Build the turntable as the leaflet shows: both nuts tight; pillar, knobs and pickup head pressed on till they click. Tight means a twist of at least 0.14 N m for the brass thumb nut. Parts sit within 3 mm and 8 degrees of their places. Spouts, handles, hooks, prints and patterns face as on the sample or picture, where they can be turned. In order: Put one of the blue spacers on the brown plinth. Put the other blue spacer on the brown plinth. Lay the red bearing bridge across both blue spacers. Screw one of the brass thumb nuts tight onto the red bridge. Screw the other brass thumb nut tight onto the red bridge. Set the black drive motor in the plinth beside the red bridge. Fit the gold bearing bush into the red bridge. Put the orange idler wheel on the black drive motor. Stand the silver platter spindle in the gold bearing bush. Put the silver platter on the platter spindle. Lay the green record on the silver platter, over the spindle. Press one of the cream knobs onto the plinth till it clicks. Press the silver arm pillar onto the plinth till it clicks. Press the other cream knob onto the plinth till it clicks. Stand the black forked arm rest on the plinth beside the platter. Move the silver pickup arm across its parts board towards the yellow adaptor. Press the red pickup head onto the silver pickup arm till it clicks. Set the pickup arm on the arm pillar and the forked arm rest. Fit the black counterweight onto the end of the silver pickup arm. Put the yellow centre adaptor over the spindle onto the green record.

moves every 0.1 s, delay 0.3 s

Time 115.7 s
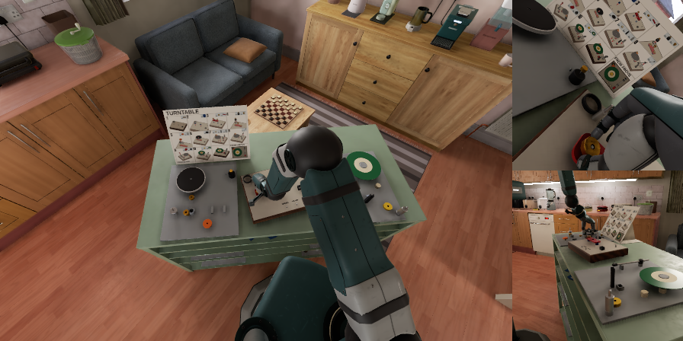C559 R502716359500600500465500594016t515525624i515569625m506544578e525579309 E532558

hold
Rm500500498
Rt500499500
Rm500499498
R500500500501499499500t500498500i500501500m500499498
R500500500502496498500
R499500499502492495500
R499499499503489493500
R499499500504488493500
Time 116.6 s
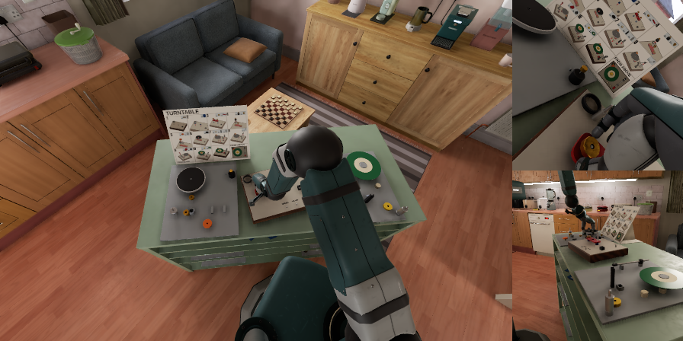C559 R502716359500600500465500594018t515524624i515570625m506544575e525579309 E532558

R499500499505487492500
R498500499505487492500
R498500498505487492500
R499501498506488493500
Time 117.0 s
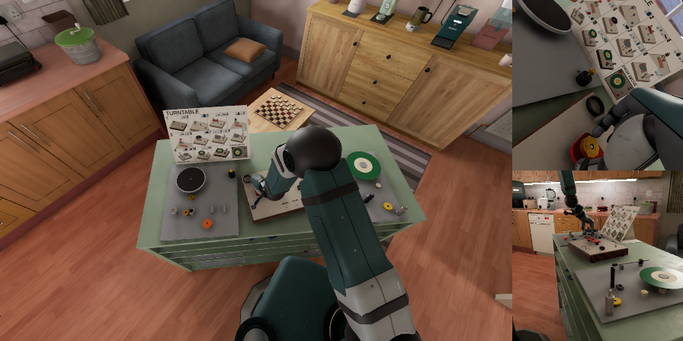C559 R502716359510599507449500586019t515523624i515571625m506543574e524579308 E532558

R499501498506488493500
R499500498506490494500
R500500498505492495500
R500501499504494496500
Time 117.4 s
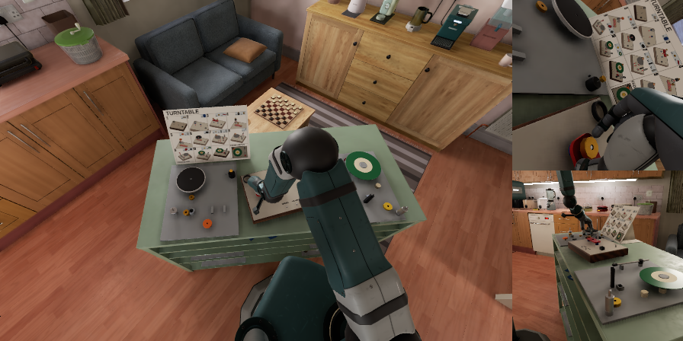C559 R502716359520596518434500575019t515523624i515571625m506543574e522579308 E532558

R500500499503495497500
R500500500502497498500
hold
R500500500
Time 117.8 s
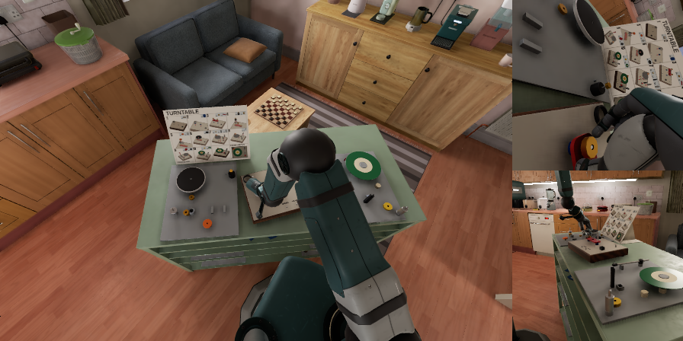C559 R502716358524593527425500567019t515523624i515571625m506543574e521580308 E532558

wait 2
Rt501505500i500496500
hold
Rt500505500i500496500
Rt500504500i500496500
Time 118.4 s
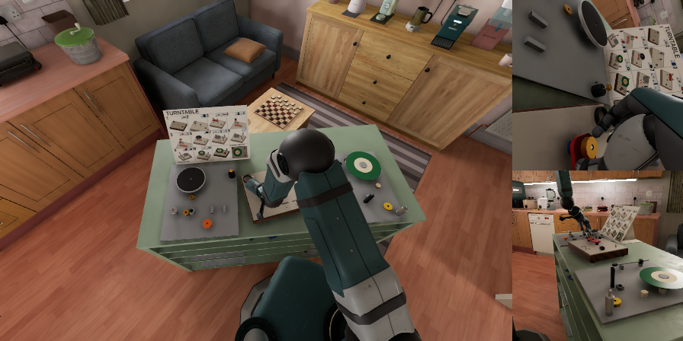C559 R502716358524593529424500565018t515523624i515570625m506543574e521580308 E532558

Ri500496500
Rt500498500i500495500
Rt500509498i501491498m500500499
Rt502520494i503482494m500500497
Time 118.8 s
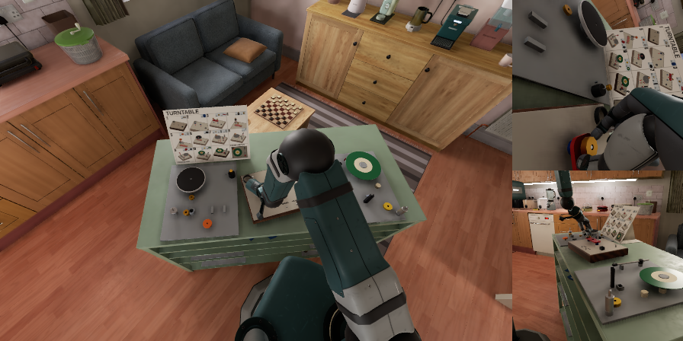C559 R502716358524593529424500565012t515527624i515566626m506543574e521580308 E532558

Rt503529489i505474489
Ri504475489m500500497
R500501499498502501500t501529489i500475489m500500497
R500502499495506503500t501529489m500500497
R502500502494509505500t505528489m500500497
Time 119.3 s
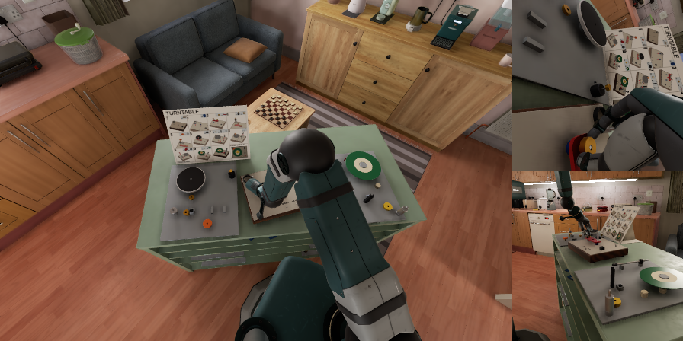C558 R502715359524593529424499565008t517529624i525561625m507543571e521580308 E532558

R502500502493511506500
R501500501493512507500t506529489m500500497
R501500501494512507500
R502500502495512507500t508525491i497480492m500500497
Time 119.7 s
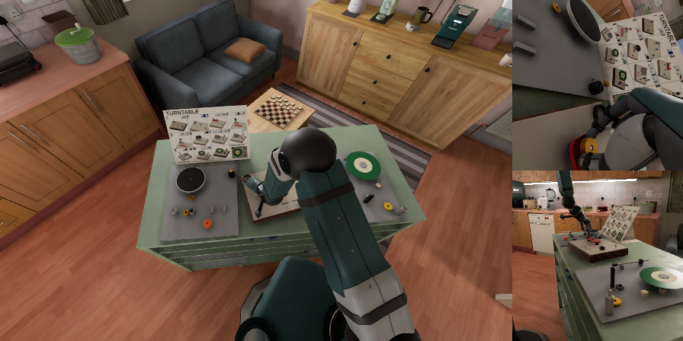C559 R502716359520596519433500574007t514530624i522561624m507543568e522579308 E532558

R502500502495512507500t509518494i495487495m500500497
R502499502495513508500t510514496i495490497
R503499502495514508500t510517494i498486495m500501498
R504500502496514509500t507520493i501483494
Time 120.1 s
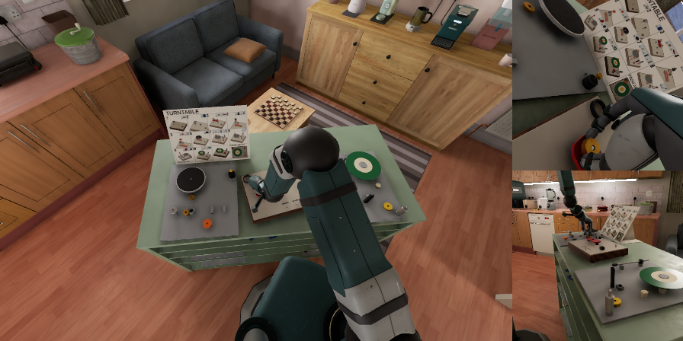C558 R502716358511599508447499585007t513531624i519562625m507543564e523579308 E532558

R504500501497514509500t506522492i503480492m500501499
R504499501497514509500t504524491i504478491m500501500
R504500501497514509500t504526490i505475490
R505500500498513509500
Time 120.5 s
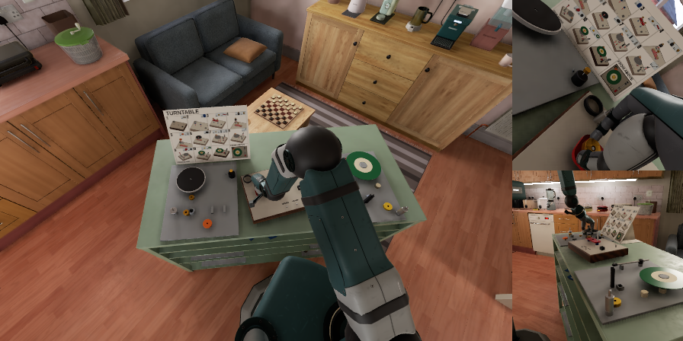C559 R502716359499600500466499594007t518531624i515563625m507544562e525579309 E532558

R504499500498513509500i501475489
R502499501498513509500t503526489i494476488
R502499500499513510500
R504500500500512510500t507526489i499476489
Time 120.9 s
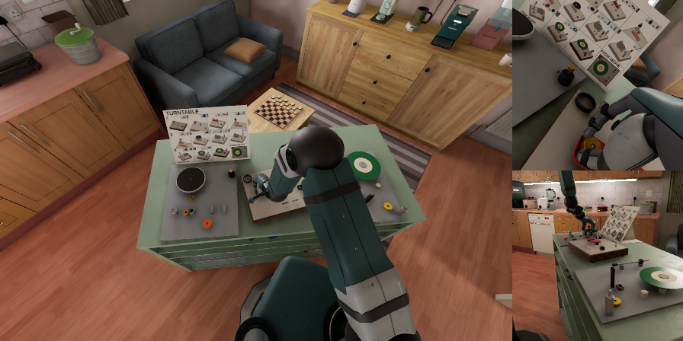C559 R502716359485599498485500599005t519532624i527560625m507545563e526580309 E532558

R505500499500512509500
R505500498500511509500i503477490
R504500498501511509500t498517493i504481492
R502500499501508507500t496514494
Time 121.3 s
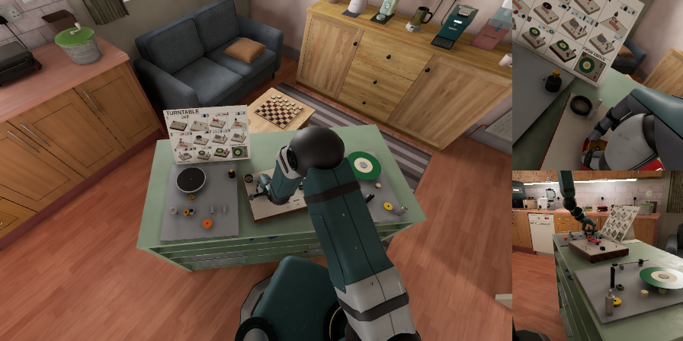C559 R502716359471596501504500600000t520542621i517554623m507545563e527581310 E532558

Rt493492505i499510504m500498512
R501500499500501501500t494494504
Rt495496503i499509502
Rt496500502
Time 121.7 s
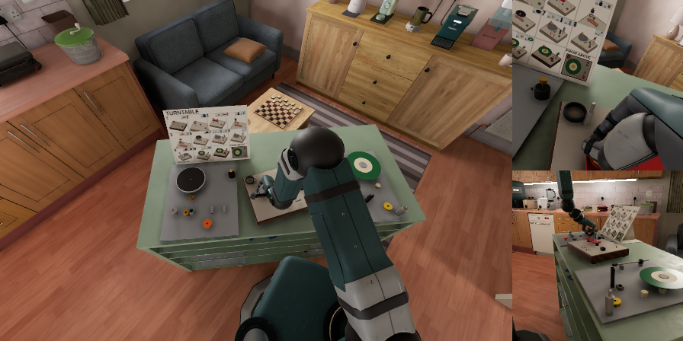C559 R502716359462592506515500599000t520544621i517553623m507544565e527582311 E532558

R500500500
Rt497501499i501494498
Rt498512494i502483494m500500497
Rt500522489i504475490
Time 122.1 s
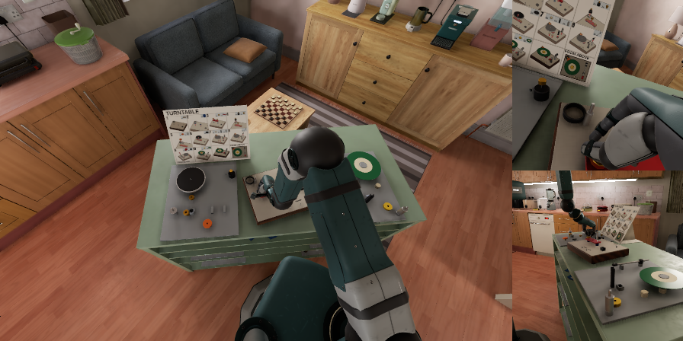C558 R502715359462592506515500599000t518543624i516562625m507543574e527582311 E532558

Rt500523489i504477490m500500497
Rt500519490i503483492m500500497
R500497500i503482491
R500491500500498499500t499507496i501492496m499500500
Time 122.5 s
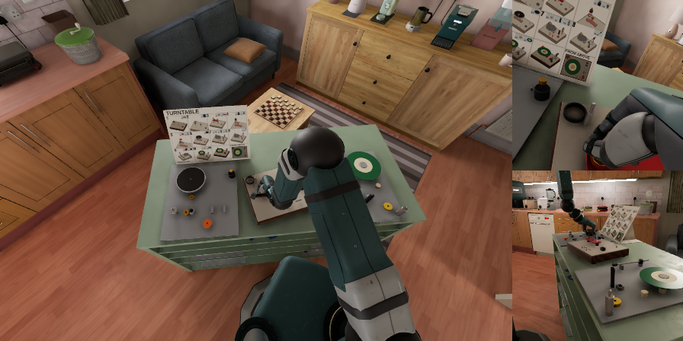C559 R502716359462592506515500599000t519547622i517553623m507543572e527582311 E532558

R500487500501496496500t497488501i499507501m500500503
R501489499501492493500t497477502i498516502m500500502
R502494498501489490500t497479502m500500502
R502495498501488489500i498511501m500500502
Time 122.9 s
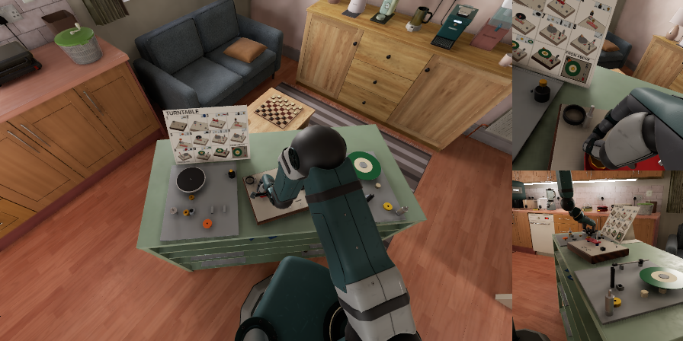C559 R502712359464593505512499599000t518544622i517555624m506543571e527579309 E532558

R503496498501488490500
R503496498501489491500
R502496498500491492500
R502497499500492494500
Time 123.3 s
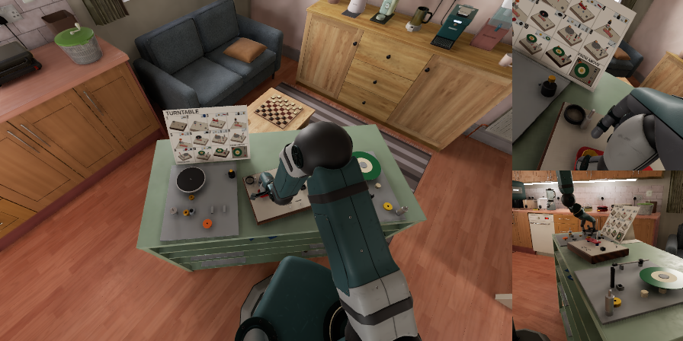C559 R504710358478598502495497600018t515524624i515570625m506543574e528575308 E532558

R501498499500494495500
hold
hold
R500501500501497498500
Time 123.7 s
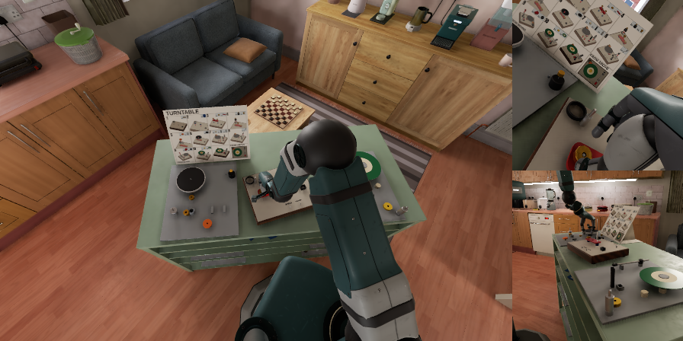C559 R505709357488599500483498599019t515523624i515571625m507543574e528573307 E532558

R500501500502493496500
R499502500502492494500
R499502500502491494500
R499502499502490493500
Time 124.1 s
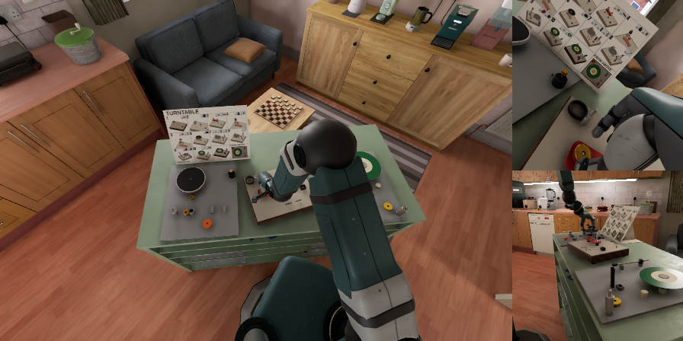C559 R505709357492600501478497597019t515523624i515571625m507543574e528573307 E532558

R499502499502490493500
R498502499502491494500
R498502499502491494500
R499502499503491494500
